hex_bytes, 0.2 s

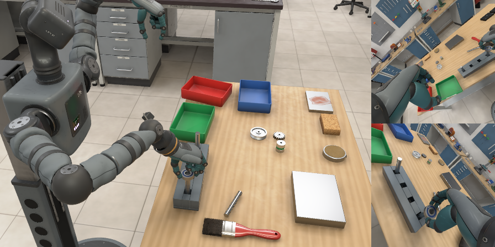R -2 753 804, -1 100 1, 94 0 35, 33, tips 15 24 124, 24 73 125, 6 72 125, -10 42 56, -22 42 51. L -112 471 1168, 0 100 0, -99 0 17, 24, tips 15 -20 125, 15 -74 125, 6 -44 74, -10 -40 66, -21 -39 60. Camera 881, -1 58 81, 100 1 0

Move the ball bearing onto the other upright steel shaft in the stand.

8097FA7FB8058077FDCE5800800800800800800800800800800800800800800800800800800800800800C25800800800800800800800800800800800800800800800
